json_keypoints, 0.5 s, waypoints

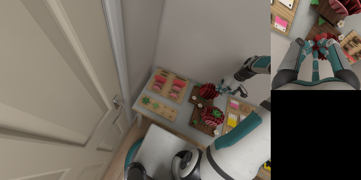R 608 -104 166, 0 0 -100, 36 93 0, 22, tips 0 -20 146, 19 -6 146, 11 16 146, -12 14 146, -19 -6 146. Base. Camera 1 218 832, 44 24 -87, 48 -88 0
{"arm": {"points": [608.1, -103.8, 285.6, 600.7, -123.5, 165.6, 615.8, -84.2, 165.6], "thumb": [0.0, -19.8, 146.2], "index": [18.5, -6.3, 146.5], "middle": [11.5, 15.5, 146.2], "ring": [-11.8, 13.7, 145.7], "little": [-18.8, -5.9, 146.4]}, "base": [0.0, 0.0, 0.000]}

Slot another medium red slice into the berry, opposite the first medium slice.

{"arm": {"points": [607.5, -102.8, 281.5, 599.6, -124.3, 161.5, 615.8, -81.6, 161.5], "thumb": [0.0, -20.1, 146.3], "index": [18.6, -6.1, 146.3], "middle": [12.5, 16.8, 147.3], "ring": [-11.7, 19.3, 148.0], "little": [-19.3, -5.9, 146.4]}}
